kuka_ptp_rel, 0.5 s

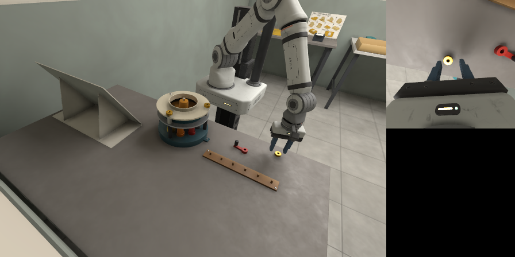R joints -59 38 108 -1 34 35, 326 438 38, 0 -1 -100, 41 -91 1, 44. Torso joints 485. Base. Camera 993 458 578, -64 -44 -63, -59 80 5

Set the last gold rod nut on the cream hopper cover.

PTP_REL {A1 -0.19, A2 0.67, A3 -0.66, A4 -0.12, A5 0.13, A6 0.09}
